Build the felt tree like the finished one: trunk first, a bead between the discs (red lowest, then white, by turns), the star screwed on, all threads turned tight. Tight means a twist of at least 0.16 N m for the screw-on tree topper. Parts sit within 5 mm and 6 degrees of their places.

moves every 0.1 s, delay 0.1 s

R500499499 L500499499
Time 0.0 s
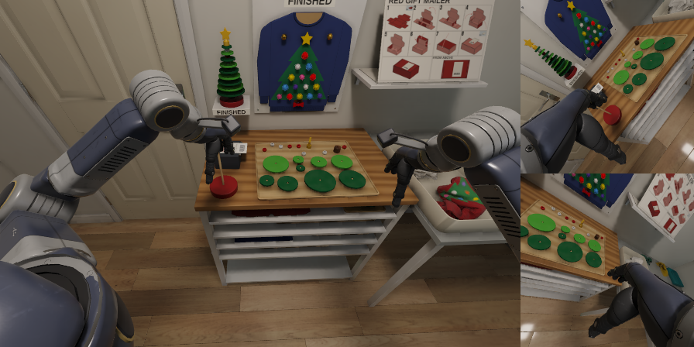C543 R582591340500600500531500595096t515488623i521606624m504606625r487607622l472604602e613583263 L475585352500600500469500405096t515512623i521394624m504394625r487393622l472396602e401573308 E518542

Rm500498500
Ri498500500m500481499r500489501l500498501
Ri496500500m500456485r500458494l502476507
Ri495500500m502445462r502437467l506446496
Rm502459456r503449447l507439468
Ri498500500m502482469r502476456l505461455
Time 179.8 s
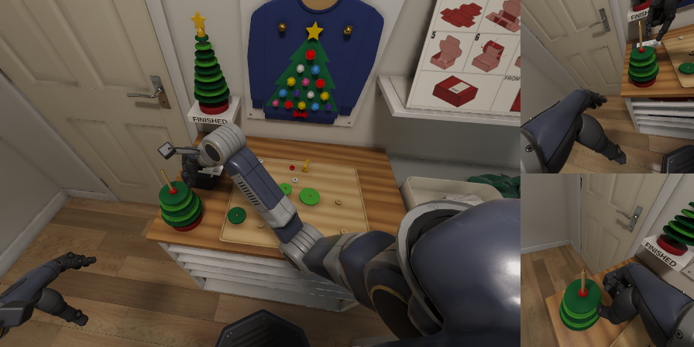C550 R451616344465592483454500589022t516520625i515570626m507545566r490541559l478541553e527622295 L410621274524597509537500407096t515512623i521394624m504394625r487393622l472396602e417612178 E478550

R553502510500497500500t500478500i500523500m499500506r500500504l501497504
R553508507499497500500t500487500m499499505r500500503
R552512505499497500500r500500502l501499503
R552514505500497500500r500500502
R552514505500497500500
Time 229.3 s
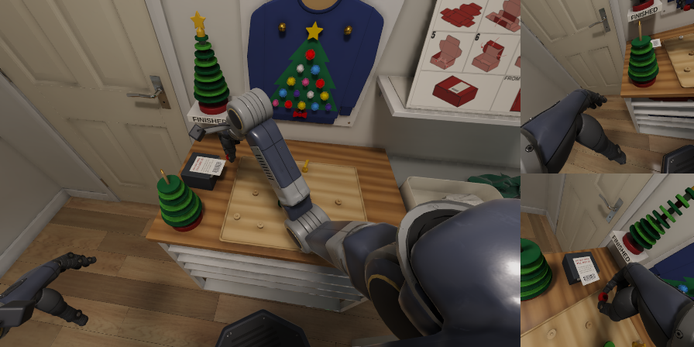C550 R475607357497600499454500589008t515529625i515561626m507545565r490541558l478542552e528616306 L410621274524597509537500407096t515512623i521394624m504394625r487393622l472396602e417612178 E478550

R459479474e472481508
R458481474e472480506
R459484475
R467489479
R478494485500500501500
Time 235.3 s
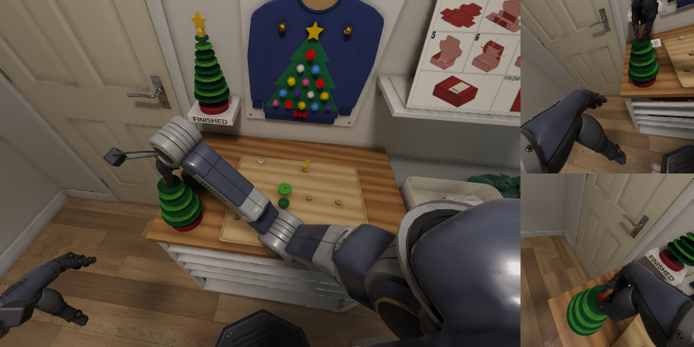C550 R438611339481598490454500589008t515530624i516560626m507545565r490542557l478542552e514614300 L410621274524597509537500407096t515512623i521394624m504394625r487393622l472396602e417612178 E478550

hold
Rt500506498i501494498
R502498499t500502500i500498500
R502497500t500499500i500501500
R504495501t500498500i500502500
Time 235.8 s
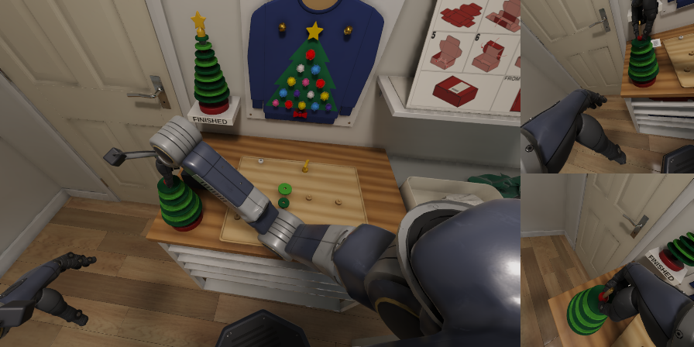C550 R438611338481598490454500589009t515529624i515561626m507545565r490542558l478542552e514614300 L410621274524597509537500407096t515512623i521394624m504394625r487393622l472396602e417612178 E478550

R515491506t500497500i500503500
R527486512t500496500i499504500
R538486516t500489500i499513499m500498503r500498503l500499502
R546491518500499501500t501482500i500519499m500499504r500497504l501497503
R549501517499498502500t500483500i500519500r500499506l500499503
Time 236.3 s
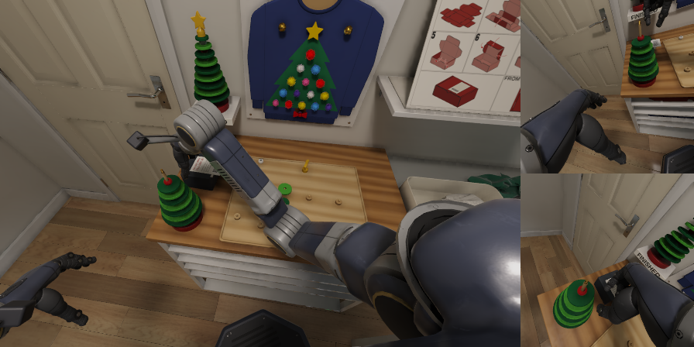C550 R451606344481598490454500589021t515521625i515570626m507543566r490541559l478541553e517614302 L410621274524597509537500407096t515512623i521394624m504394625r487393622l472396602e417612178 E478550

R549510515498497503500t500490500i500512500m500500506r500500505
R549517513498496503500m500500506l500500502
R548522512498496503500r500500502
R547524512498497503500l500500502
R547524511498497503500r500500501l500500502
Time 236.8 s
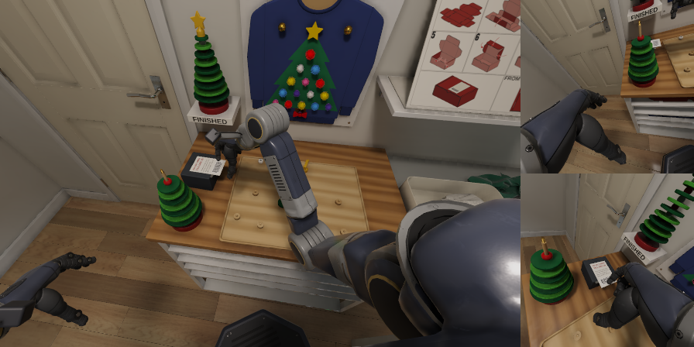C550 R477614352476596486449500586042t515507625i515586626m507543574r490540565l478539557e532622298 L410621274524597509537500407096t515512623i521394624m504394625r487393622l472396602e417612178 E478550

R546523511498497503500
R546523511498496503500
R547524511498496503500l501500501
R546525511498497503500
R544527511498496503500
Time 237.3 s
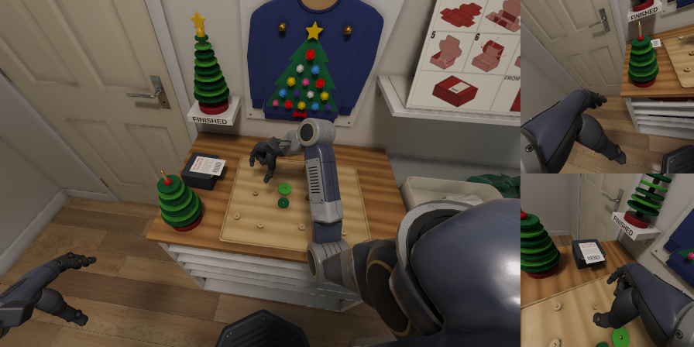C550 R502627359471594480443500582042t515507625i515586626m507543574r490540566l479539559e542627290 L410621274524597509537500407096t515512623i521394624m504394625r487393622l472396602e417612178 E478550

R542531510498496503500
R537535509
R531537507499499500500
R521533504
R512524502
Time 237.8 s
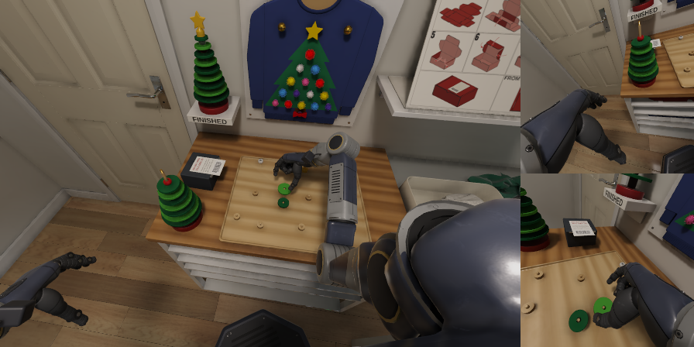C550 R522646364469592476439500579042t515507625i515586626m507543574r490540566l479539559e546628287 L410621274524597509537500407096t515512623i521394624m504394625r487393622l472396602e417612178 E478550

R505512500
hold
hold
hold
hold
hold
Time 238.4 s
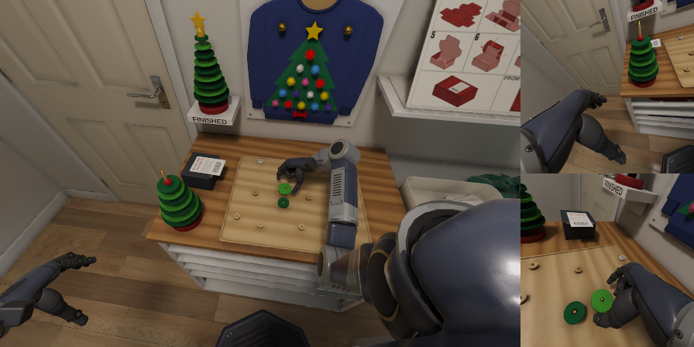C550 R524651364469592476439500579042t515507625i515586626m507543574r490540566l479539559e547629286 L410621274524597509537500407096t515512623i521394624m504394625r487393622l472396602e417612178 E478550

hold
R500499500
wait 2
R500500499
hold
R500501499
R500505499
R501510499
R501512498
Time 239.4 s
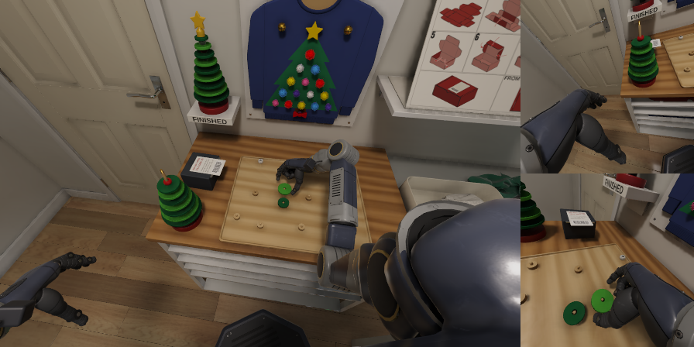C550 R523652364469592476439500579042t515507625i515586626m507543574r490540566l479539559e547629286 L410621274524597509537500407096t515512623i521394624m504394625r487393622l472396602e417612178 E478550

R500512499
R500507499
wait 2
Rt500503500i500497500
R501500500i500496500
Rt500503500i500496500
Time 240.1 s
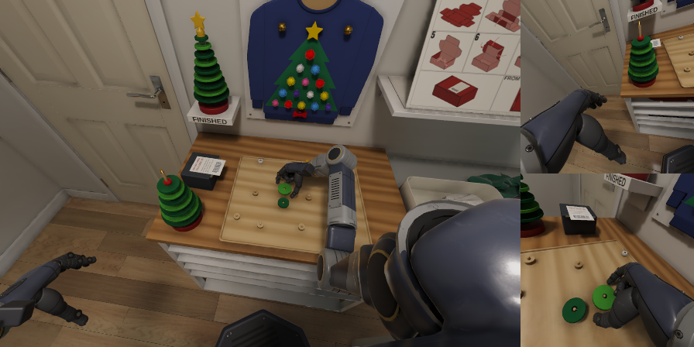C550 R523656364469592476439500579042t515508625i515586626m507543574r490540566l479539559e547630284 L410621274524597509537500407096t515512623i521394624m504394625r487393622l472396602e417612178 E478550

Rt500503500i500496500
R500500499t500503500i500495500
Rt500503500i500495500
Rt500503500i500495500
R500498499t500503500i500494500
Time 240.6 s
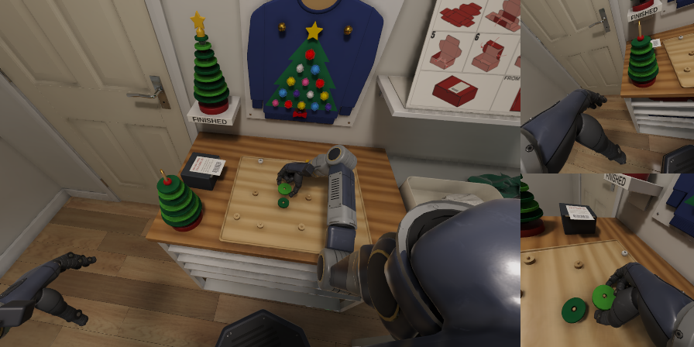C550 R523657364469592476439500579033t515513625i515578626m507543574r490540566l479539559e547630284 L410621274524597509537500407096t515512623i521394624m504394625r487393622l472396602e417612178 E478550

R501495499t500504500i500494500
R500489499t501500500i500498500
R498475498t501504499i501494499m500500499
R494462497t501510499i502489498m500500497r500500497l500500498
R486456495t501514498i502487497
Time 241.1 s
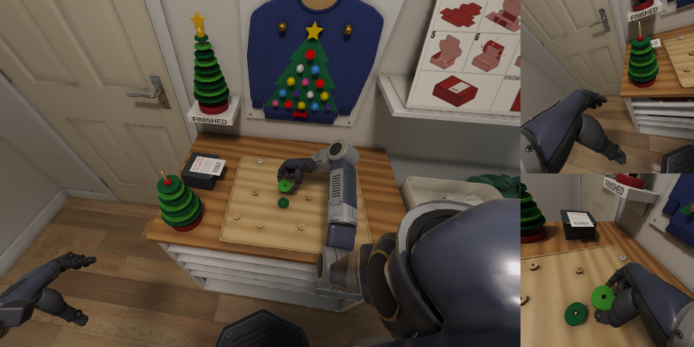C550 R522646364469592476439500580030t515514624i515574625m507543573r490540565l479540559e546629286 L410621274524597509537500407096t515512623i521394624m504394625r487393622l472396602e417612178 E478550

R479456492500501500500m500500497r500500497l501500497
R472461490500502500500t501515498i501487498m500500497r500500497
R466467488500503501500m500500497r500500497l501500498
R461471487500504501500m500500497r500500497l500500498
R459474486500503500500
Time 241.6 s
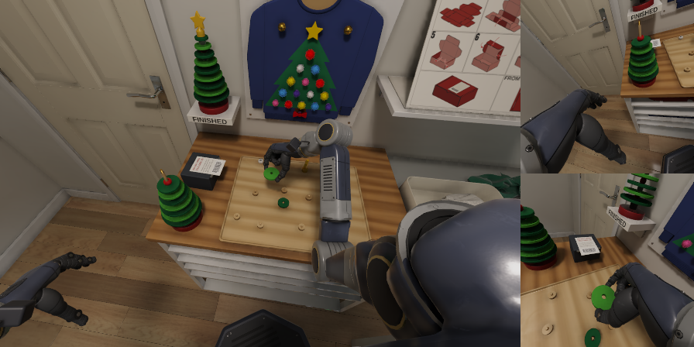C550 R505626358468592478443500582029t515515624i515574626m507544568r490540561l479540555e543627290 L410621274524597509537500407096t515512623i521394624m504394625r487393622l472396602e417612178 E478550

R459475486500503500500t500514498i501486497m500500497r500500497l500500498
R459475486500503500500
R459475486500503501500m500500497r500501498l500501498
R459475486499504501500e488492514
R459474486500504500500
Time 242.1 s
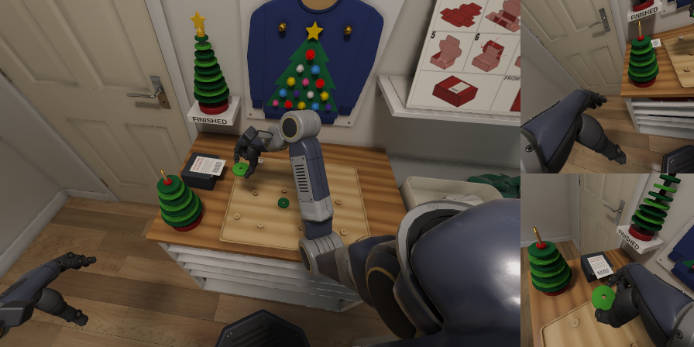C550 R484614352467592480448500585029t515515624i515574625m507544565r491540558l479540552e537625293 L410621274524597509537500407096t515512623i521394624m504394625r487393622l472396602e417612178 E478550

R460475486500503500500m500501499r499501499l500501499
R459476486500503501500
R459477486500503501500
R458479486500502500500m500501499r500501499
R459484486500502500500
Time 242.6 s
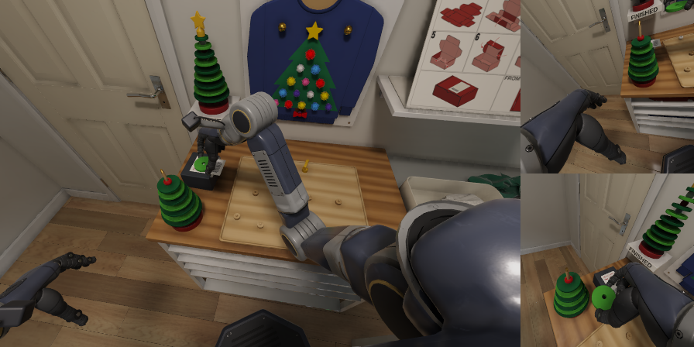C550 R461600344465592482453500588029t515515624i515574625m507545563r490541557l478541551e527618302 L410621274524597509537500407096t515512623i521394624m504394625r487393622l472396602e417612178 E478550

R467490488
R478494492
R490497496
hold
hold
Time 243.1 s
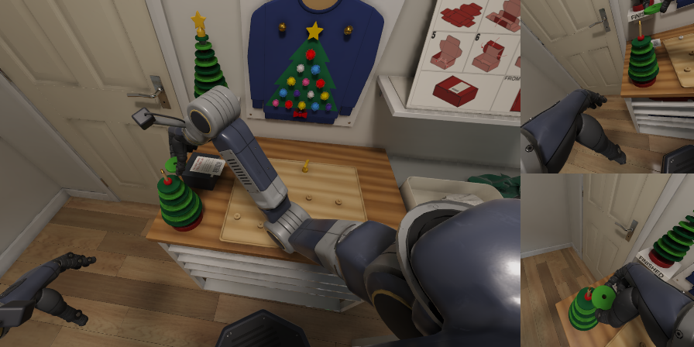C550 R447597340465592482454500589030t515515624i515574625m507545562r490542556l478541551e518613304 L410621274524597509537500407096t515512623i521394624m504394625r487393622l472396602e417612178 E478550

hold
hold
hold
R503500500
hold
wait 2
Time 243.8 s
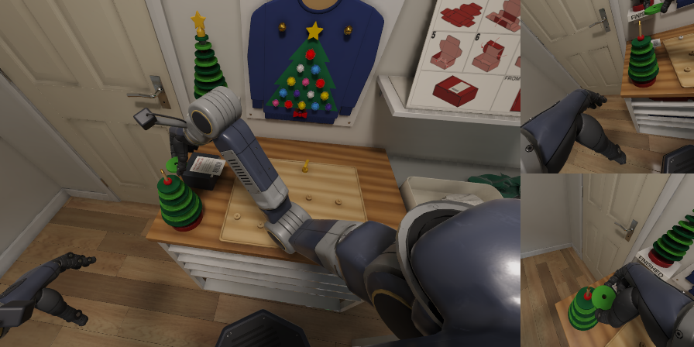C550 R448597340465592482454500589030t515515624i515574625m507545562r490542556l478541551e518613304 L410621274524597509537500407096t515512623i521394624m504394625r487393622l472396602e417612178 E478550

R492499498
R483500496
R480500495
R481500495
R487501497
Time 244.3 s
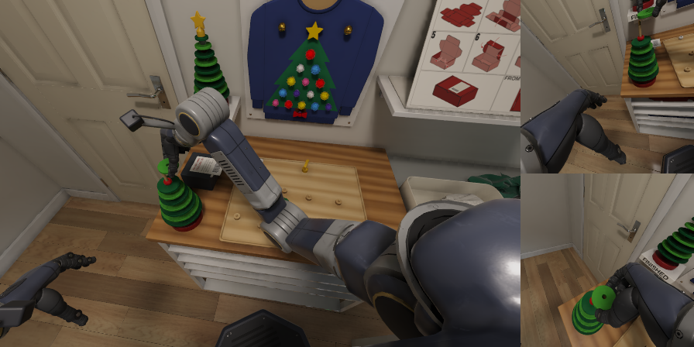C550 R442597339465592482454500589030t515515624i515574625m507545562r490542556l478541551e515612304 L410621274524597509537500407096t515512623i521394624m504394625r487393622l472396602e417612178 E478550

R495503498
R500505499
R501506499
hold
hold
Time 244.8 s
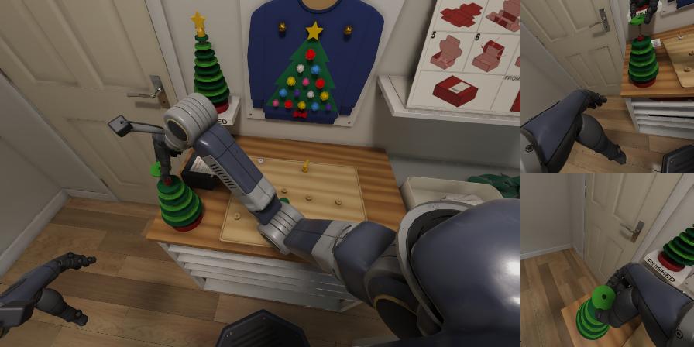C550 R438599338465592482454500589030t515515624i515574625m507545562r490542556l478541551e514612303 L410621274524597509537500407096t515512623i521394624m504394625r487393622l472396602e417612178 E478550

hold
hold
R502502500
R502504500
R502506500
R502506499
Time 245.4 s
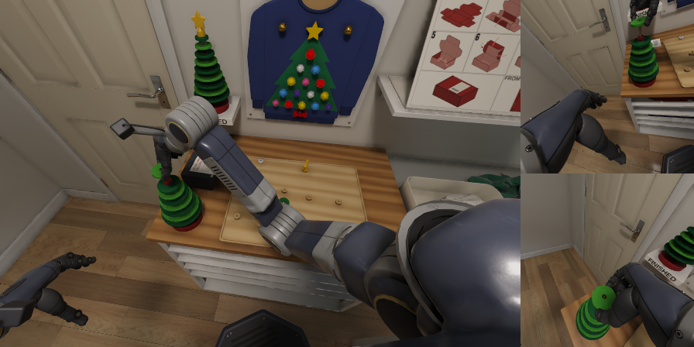C550 R438601339465592482454500589030t515515624i515574625m507545562r490542556l478541551e515613302 L410621274524597509537500407096t515512623i521394624m504394625r487393622l472396602e417612178 E478550

hold
R501501499
hold
hold
R501507500
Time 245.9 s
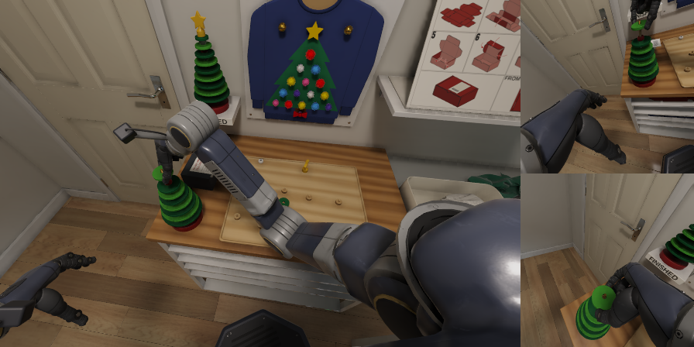C550 R438603338465592482454500589030t515515624i515574625m507545562r490542556l478541551e515614302 L410621274524597509537500407096t515512623i521394624m504394625r487393622l472396602e417612178 E478550

R501515500
R502516499
R502512499
R502506499
hold
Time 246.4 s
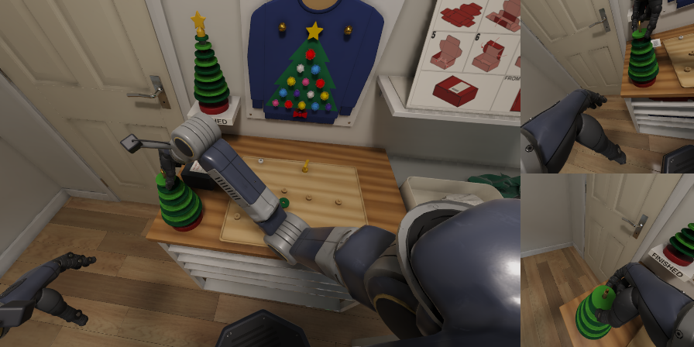C550 R438609338465592482454500589030t515515624i515574625m507545562r490542556l478541551e518617299 L410621274524597509537500407096t515512623i521394624m504394625r487393622l472396602e417612178 E478550

hold
Rt500510499i502490498r500501500
R501499500t500503500i501496500
R501497500t500499500i500501500r500499500
R502495499t500498500i499502500r500499500
R502490500t500497500i499503500
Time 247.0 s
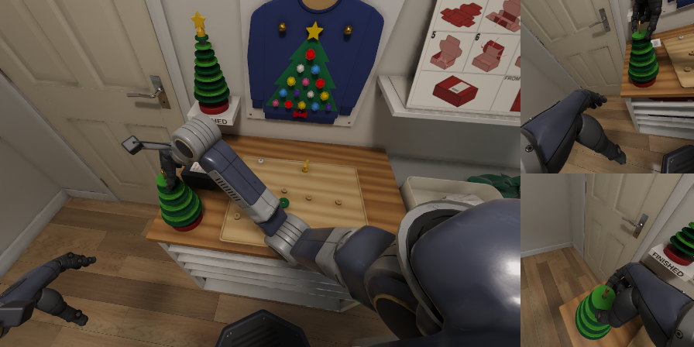C550 R438609339465592482454500589031t514514624i515575626m507545562r490542556l478541551e518617299 L410621274524597509537500407096t515512623i521394624m504394625r487393622l472396602e417612178 E478550

R503486500t500496500i500504500
R503490500t500492500i500510500m500499505r500500503l500499501
Rt501495500m500498507r500499504l500498505
Rm500499508r500499508l500499504
Rm500500506r500499506l500499503
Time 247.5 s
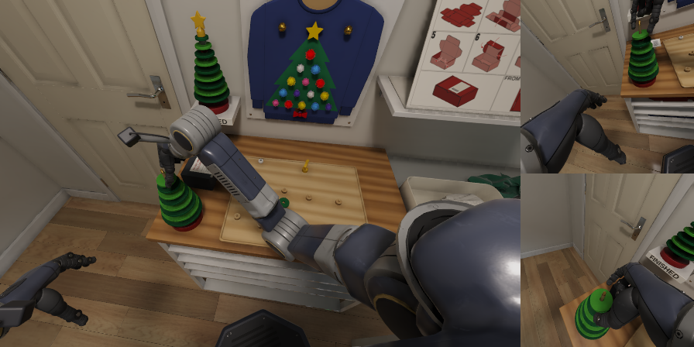C550 R438605339465592482454500589043t515507624i514585626m507544567r490541559l478540553e516615301 L410621274524597509537500407096t515512623i521394624m504394625r487393622l472396602e417612178 E478550

R503499500t500505500i501497500m500500505r500500505l501499505
R511496505t500513500i501489500l501499504
R522493511
R534494519500499500500t500510500i500488500
R542497526501498499500t500503500i500495500
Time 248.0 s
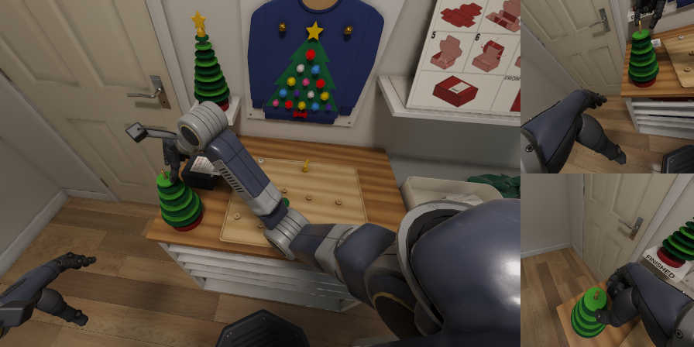C550 R443603341465592482454500589029t515516625i515578626m507543574r490541566l479539559e518615302 L410621274524597509537500407096t515512623i521394624m504394625r487393622l472396602e417612178 E478550

R542505531503493497500t500501500i500496500
R538513533505488495500t500503500
R535520534506486495500i500495499
R533523534506486495500t501510498i501489498m500500498r500500498l500501498
R532524534506487495500t500501500i499500500m499500500r500499500l500501500
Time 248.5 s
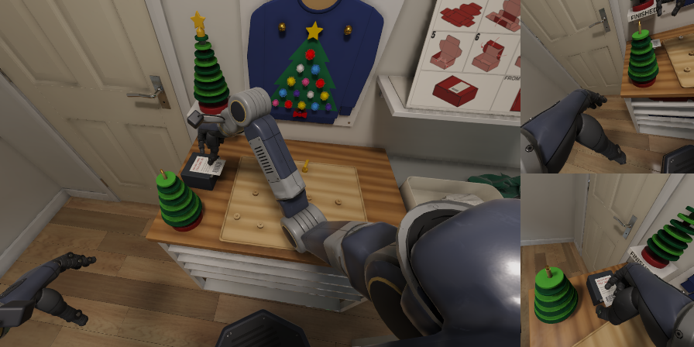C550 R464608358474595483441498580020t515522625i515571625m507543574r490541566l479539559e528616305 L410621274524597509537500407096t515512623i521394624m504394625r487393622l472396602e417612178 E478550

R531524534506487495500i499504501r500500501l500500501
R531525534506487495500i499506501
R532525534506487495500m500500501
R532525534506487494500
R531525533506486494500
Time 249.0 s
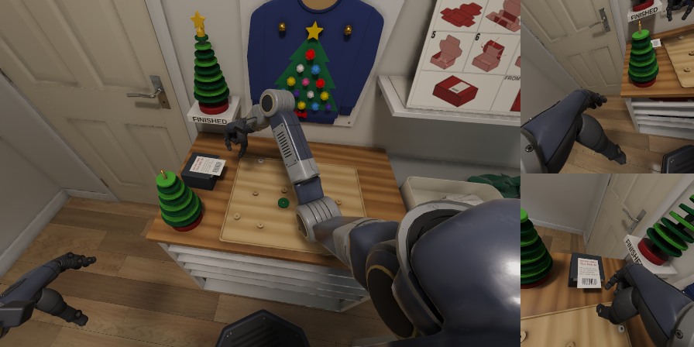C550 R481623378487598488422497563019t515523625i515571626m506543574r490540566l479539560e537614310 L410621274524597509537500407096t515512623i521394624m504394625r487393622l472396602e417612178 E478550

R529528531506486495500
R527532529506487495500
R525537526505491496500
R521539521
R515534514
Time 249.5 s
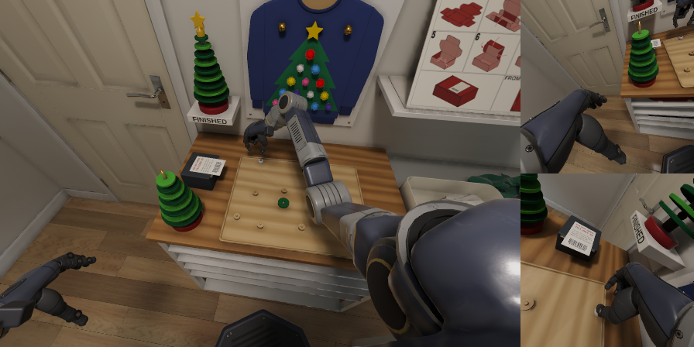C550 R497640396498600496409500542019t515523625i515571626m506543574r490541566l479539560e542607317 L410621274524597509537500407096t515512623i521394624m504394625r487393622l472396602e417612178 E478550

R508525508
R504513503
hold
hold
hold
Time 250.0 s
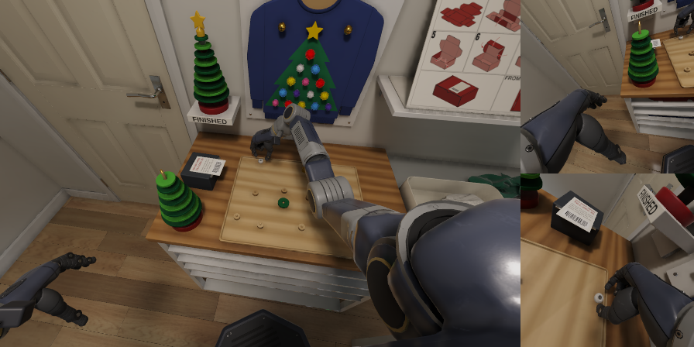C550 R501652400498600497409500542019t515523625i515571626m506543574r490541566l479539560e542605319 L410621274524597509537500407096t515512623i521394624m504394625r487393622l472396602e417612178 E478550

hold
R500499499
hold
R499498499
hold
R499499499
hold
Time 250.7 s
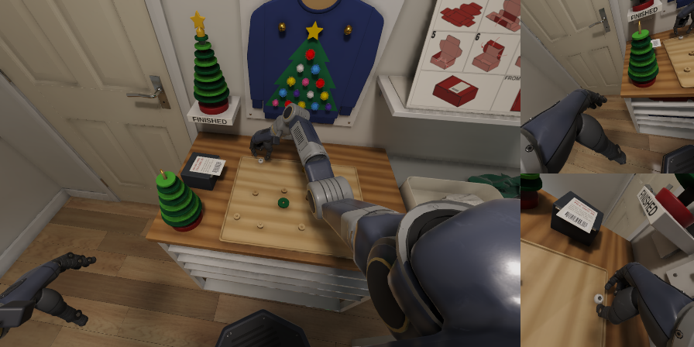C550 R501651400499600497409500542019t515523625i515571626m506543574r490541566l479539560e542605319 L410621274524597509537500407096t515512623i521394624m504394625r487393622l472396602e417612178 E478550

hold
R501505499
R500511499
R500513499
R500511499
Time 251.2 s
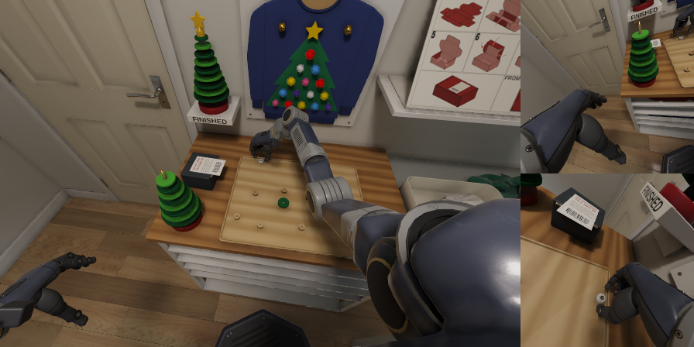C550 R501655400499600497409500542019t515523625i515571626m506543574r490541566l479539560e542605319 L410621274524597509537500407096t515512623i521394624m504394625r487393622l472396602e417612178 E478550

R500506499
hold
hold
Rt500505500i500495500
R501500500t500506500
Rt500506500i500494500
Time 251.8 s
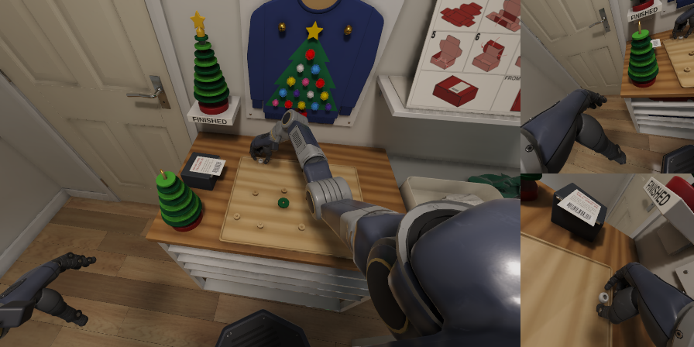C550 R501657400499600497409500542016t515525625i515569626m506543574r490541566l479539560e541606319 L410621274524597509537500407096t515512623i521394624m504394625r487393622l472396602e417612178 E478550

Rt500505500i500494500
Rt500504500i501494500
Rt499502500i500496500
Rt500504498i500495498m500500499r500500499l500500499
Rt501508497i501493497m500500497r500500497l501500497
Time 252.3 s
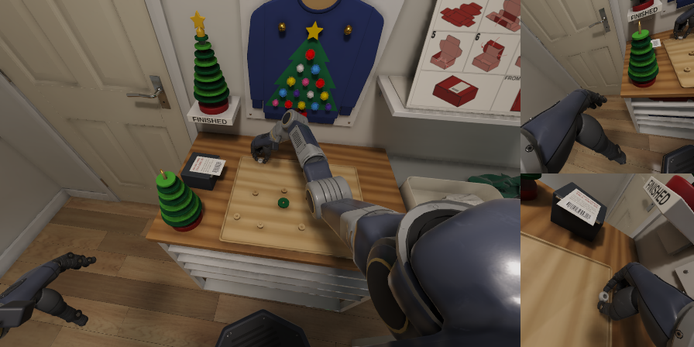C550 R501657400499600497409500542009t515529625i515563626m506543574r490541566l479539560e541605319 L410621274524597509537500407096t515512623i521394624m504394625r487393622l472396602e417612178 E478550

hold
Rt501509498i501493498m500500497r500500497l501500497
Rm500500497r500500497l500500497
Rm500500497
R500495499m500500497r500500497l500500498
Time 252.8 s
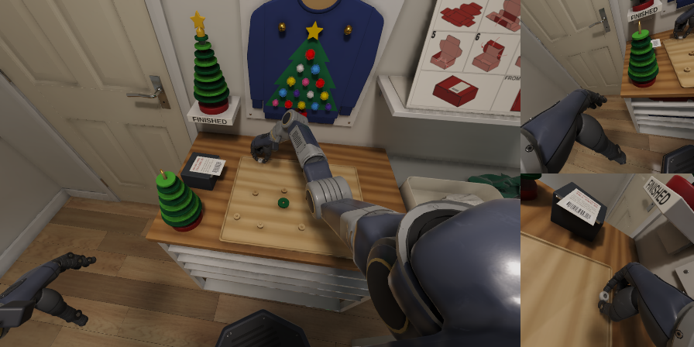C550 R501657400499600497409500542007t515531624i515563625m506544570r490540561l479539555e541605319 L410621274524597509537500407096t515512623i521394624m504394625r487393622l472396602e417612178 E478550

R500488498
R499474496i501492498m500500497r500501497l500501498
R496461493
R490455488500501500500
R484455482500504500500t502507498m500501498r499501499l500501499e500504496
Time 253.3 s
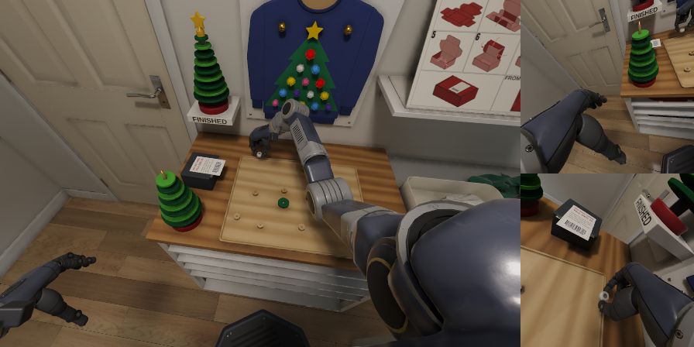C550 R499644399499600497410500543007t515531624i515563625m506544566r491541558l479540553e542606318 L410621274524597509537500407096t515512623i521394624m504394625r487393622l472396602e417612178 E478550

R479460475499508500500
R475466471499511500500
R471471467500512500500
R470472466500513500500
R470473466500513500500
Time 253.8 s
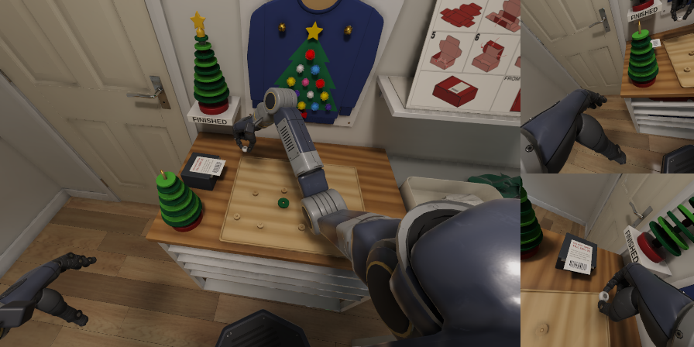C550 R485625384498600498419500558008t515530624i515562625m506545564r490542558l478541552e539612313 L410621274524597509537500407096t515512623i521394624m504394625r487393622l472396602e417612178 E478550

R470474466500513501500
R471474466499512501500
R471473466499512500500
R470473466500513500500
R470474466500513500500
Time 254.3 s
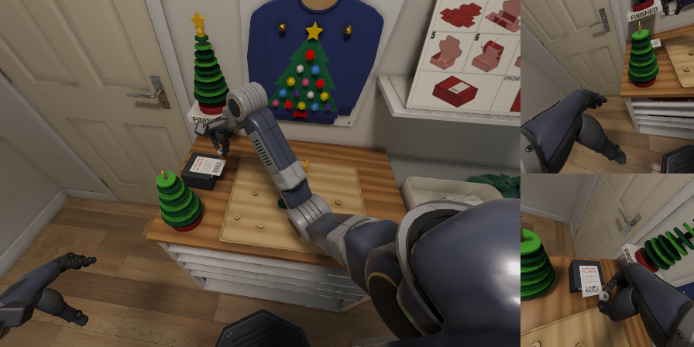C550 R469610365497600498435500576008t515530624i515562625m506545564r490542558l478541552e530613310 L410621274524597509537500407096t515512623i521394624m504394625r487393622l472396602e417612178 E478550

R471474466499512500500
R471475466499512500500
R470478465500510500500
R470483466500506500500
R476489472500503500500
